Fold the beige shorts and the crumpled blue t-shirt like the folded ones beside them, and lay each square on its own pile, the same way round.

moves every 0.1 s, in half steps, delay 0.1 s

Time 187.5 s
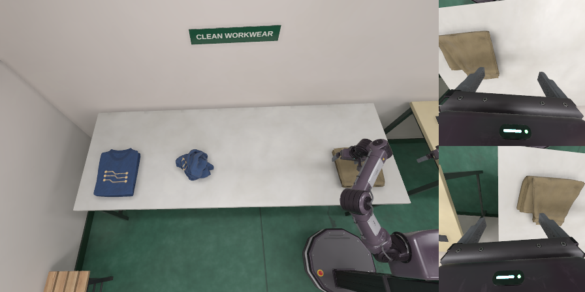C564 R774806372498600509402500482108e814734301 L659806371501600508401500517109e622734299

hold
B500502500
B500505500
B500508500
B500511500
B500514500
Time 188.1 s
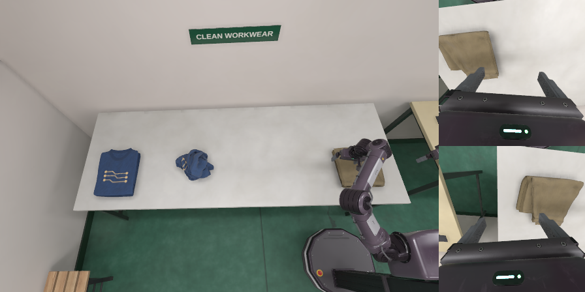C564 R772806372498600509402500482108e812734301 L657806371501600508401500517109e620734299

B501517500
B501521500
B501524500
B500527500
B500529500
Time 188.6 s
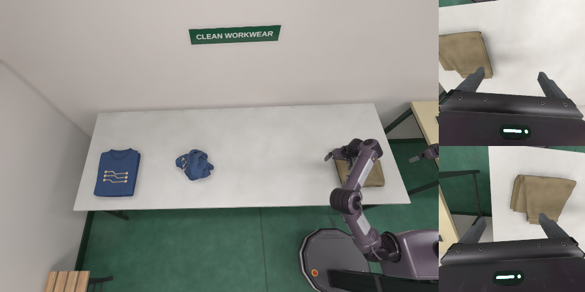C564 R762806372498600509402500482108e801734301 L647806371501600508401500517109e610734299

B501532500
B501535500
B501538500
B501540499
B501543499
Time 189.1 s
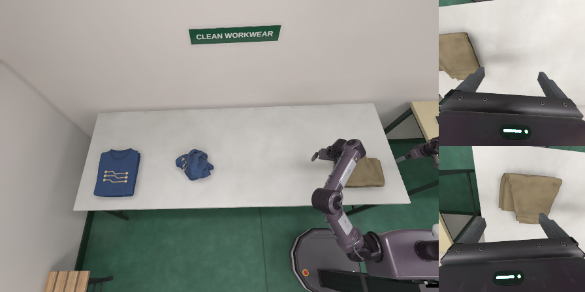C564 R743806372498600509402500482108e783734302 L628806372501600508401500517109e591734300

B501546500
B501548500
B501550500
B501552500
B501554500
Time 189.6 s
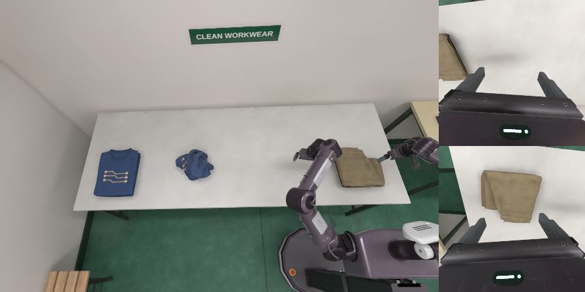C564 R717806373498600509402500482108e757734302 L602806372501600508401500517109e565734300

B501556500
B502558500
B502560500
B501561499
B501562499
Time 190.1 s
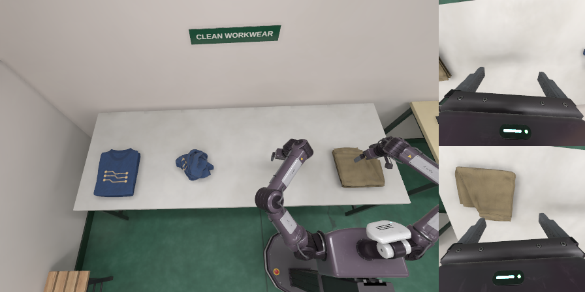C564 R685806374498600509402500482108e725734303 L570806373501600508401500517109e533734301

B501564500
B502565500
B502566500
B502566500
B501567500
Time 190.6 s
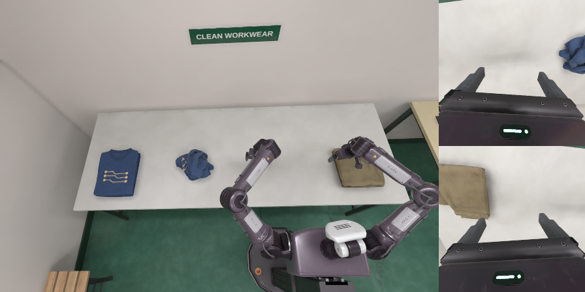C564 R649806375498600509402500482108e689734304 L534806374501600508401500517109e498734302

B501568499
B502569499
B502568500
B501568500
B501568500
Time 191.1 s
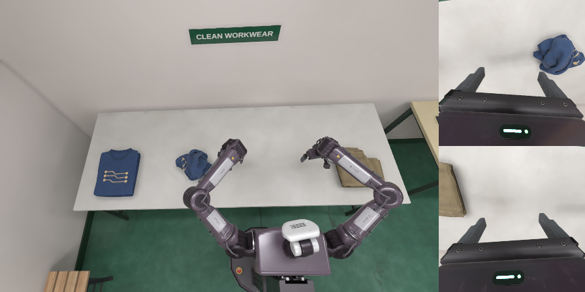C564 R611806376498600509402500483108e651734305 L496806375501600508402500517109e459734304

B502568500
B502568500
B501567499
B501566499
B502566500
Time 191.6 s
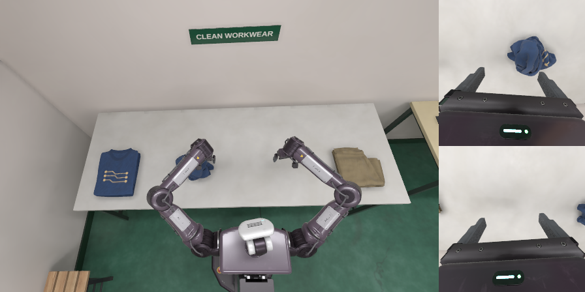C564 R573806377499600509402500483108e613734306 L458806377501600508402500517109e421734305

B502565500
B501564500
B501563500
B502561500
B502559499
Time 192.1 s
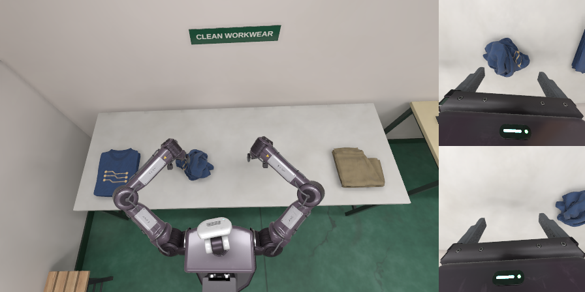C564 R537806378499600509401500483108e576734307 L422806378501600508402500517109e385734306

B501557499
B501556500
B501554500
B501552500
B501550500
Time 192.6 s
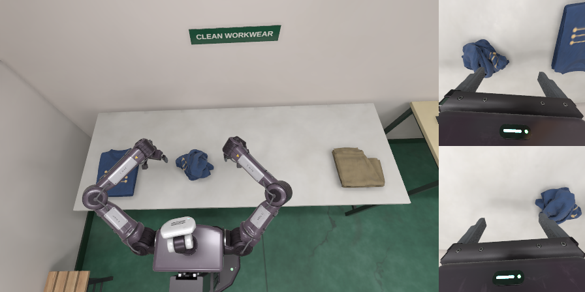C564 R505806379499600509401500483108e544734308 L390806379501600508402500518109e353734307

B501548500
B501545499
B501542500
B501540500
B501538500
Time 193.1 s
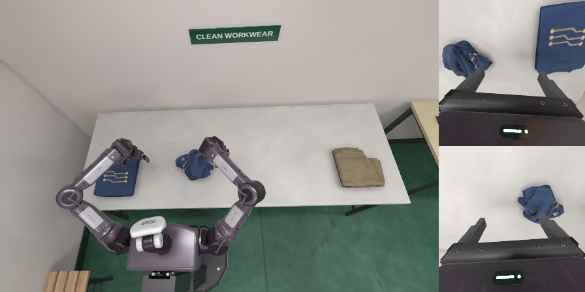C564 R479806380499600509401500483108e518734308 L364806380501600508402500518109e327734308

B501535500
B501532500
B501529500
B500526499
B500523500
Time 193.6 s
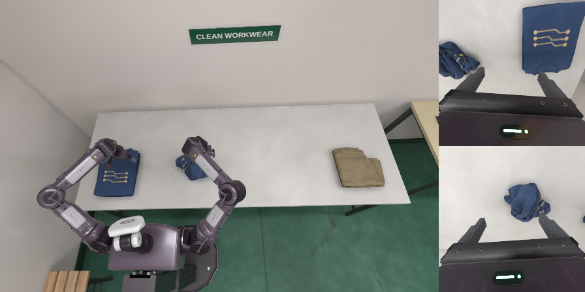C564 R459806380499600509401500483108e499734309 L345806381501600508402500518109e308734309

B501521500
B501517500
B500514500
B500511500
B500508500
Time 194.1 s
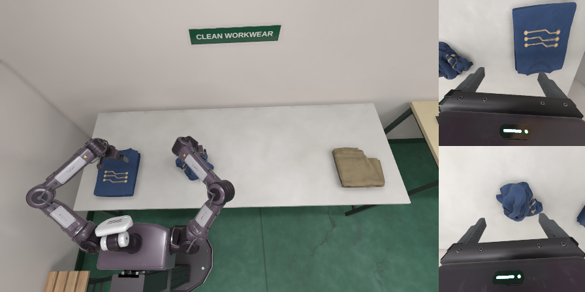C564 R449806381499600509401500483108e488734309 L334806381501600508402500518109e297734309

hold
hold
hold
hold
hold
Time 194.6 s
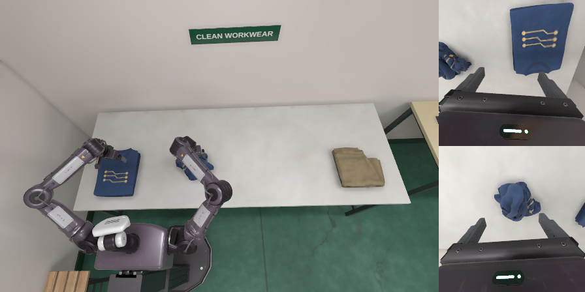C564 R447806381499600509401500483108e486734309 L332806381501600508402500518109e295734309

hold
L500502497500504500500
L501506496500510500500
L501508496500514500500
L501512496499520502496
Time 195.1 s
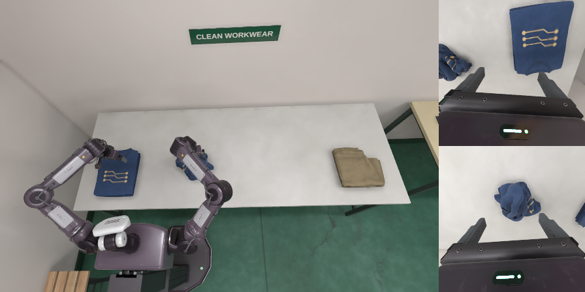C564 R447806381498600509401500483108e486734309 L332807381502600508402500521109e295734309

L501516496499526502500
L503520497499528502493
L501522496499530502500
L501520496499532502500
L501520496499534502500
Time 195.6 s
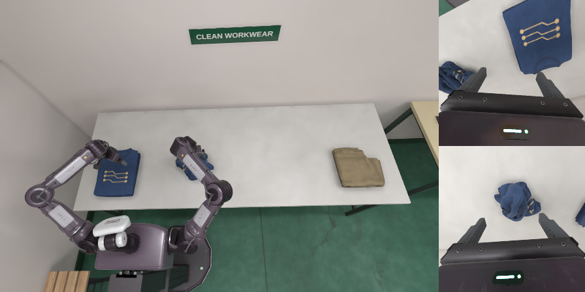C564 R447806381498600509401500483108e486734309 L333812380502600506410499544102e294735310

L504522495499534502495e509500508
L504522495499532502500e509498508
L503520497499532502497e508502509
L501522496499534502500e508504509
L501522496499534502497
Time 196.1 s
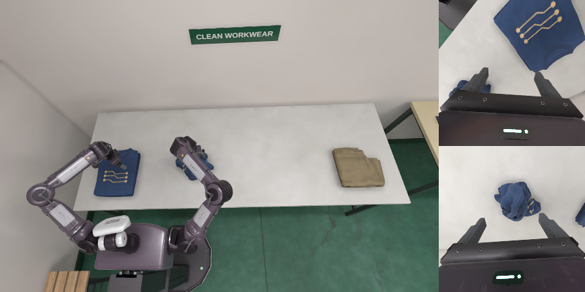C564 R447806381498600509401500483108e486733309 L333818380502600504429499571094e295736311

L501520496499532502500
L501522496499532502497
L501522496500532503500e501512514
L504520495500534503500e498516517
L502522494499534502500
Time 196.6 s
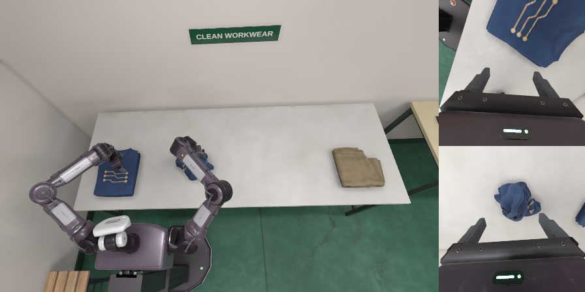C564 R447806381498600509401500483108e486734309 L334824380501600502456499590088e296737313

L501522496497532500495
L501520496499530502500e504514514
L503518497500530500500e500518516
L501516496500526500500e502514513
L500514497499520502497e506506511
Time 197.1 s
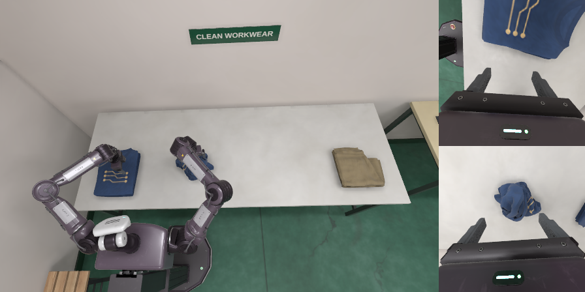C564 R447806381498600509401500483108e486734309 L334831379501600500486500599083e295741316

L501510496499516502500e506508511
L501506498500512500500e502510510
L500502497
hold
hold
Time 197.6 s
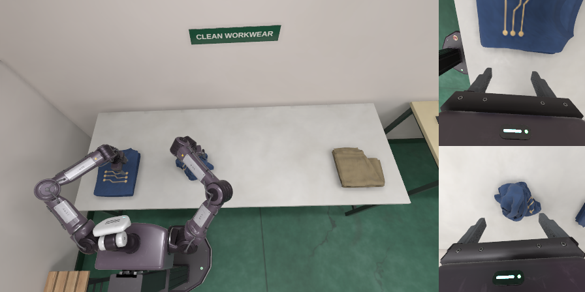C564 R447806381498600509401500483108e486734309 L334833379500600500499500600080e295743317

hold
hold
L509504502501500498500
L520512507501500496500
L532520512499500492500e508526525
L541526517499500489500e505538531
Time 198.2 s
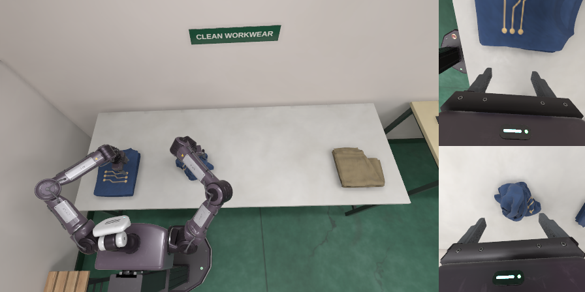C564 R447806380498600509401500483108e486734309 L336835380502600500499500600080e296743319

L547530522500500487500
L551530523502500486500
L554532523502500483500
L554532523500500484500
L553532524502500486500
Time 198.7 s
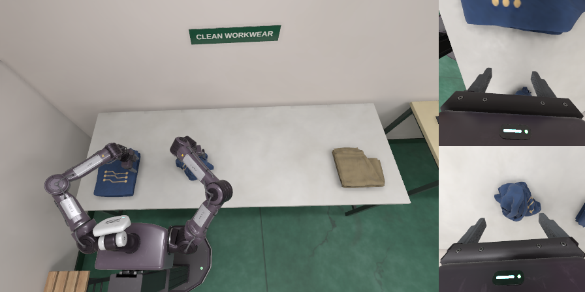C564 R447806381498600509401500483108e486734309 L350843386515599500499500600080e298752326

L553532524502500486500
L554532523500500484500
L554532523500500484500
L553532524502500483500
L551532523503500484500
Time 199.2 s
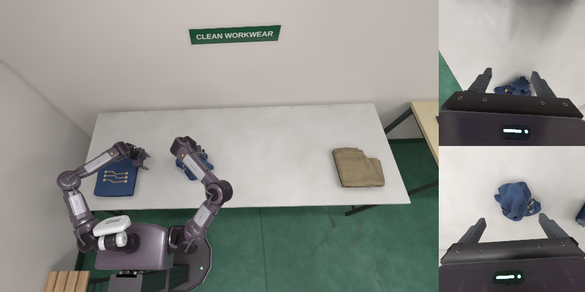C564 R447806381498600509401500483108e486734309 L365853394529596500499501600080e304762333

L548528520502500486500e530530520
L544524519500500487500
L532518515501498490500
L522512508501498493500
L509506502
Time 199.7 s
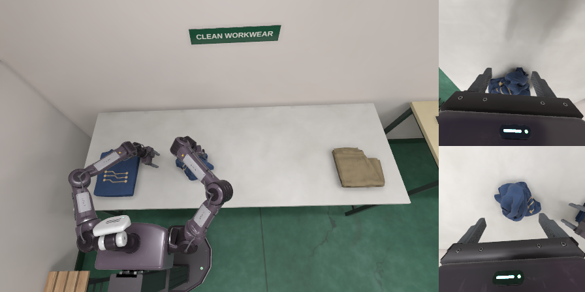C564 R447806381498600509401500483108e487733309 L378861400541591500499500600080e310770338

L503500497
L500498497
hold
hold
B506501500
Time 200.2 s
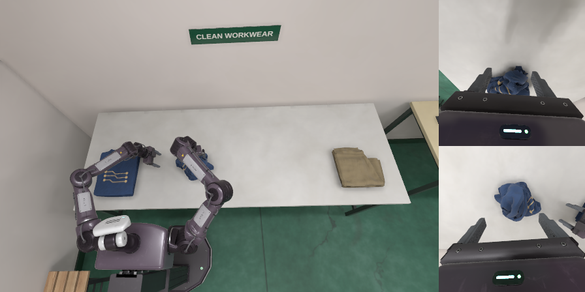C564 R447806381498600509401500483108e487733309 L379861401542591500499500600080e311771338

B515502501
B525504502
B533506503
B537507503
B538506503
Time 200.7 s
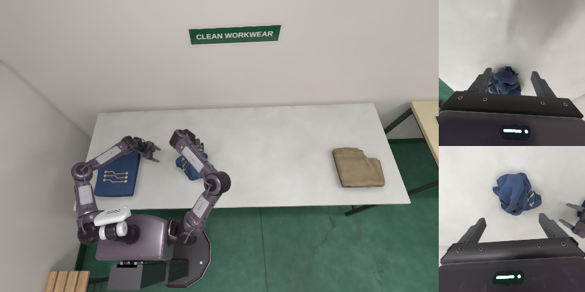C564 R445806393498600509402500482108e484734320 L376862413542591501498500600080e309771348

B535506503
B529505502
B521503502
B511502501
hold
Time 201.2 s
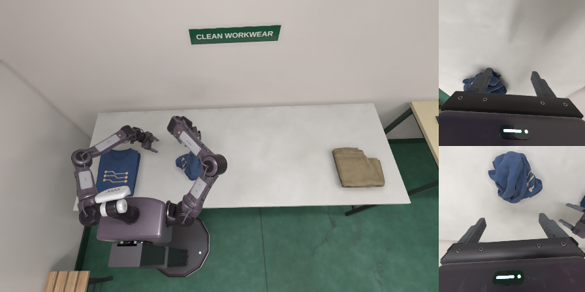C564 R440806410498600508402500481108e482733338 L372862429542591501497500600080e305771365

hold
hold
hold
hold
hold
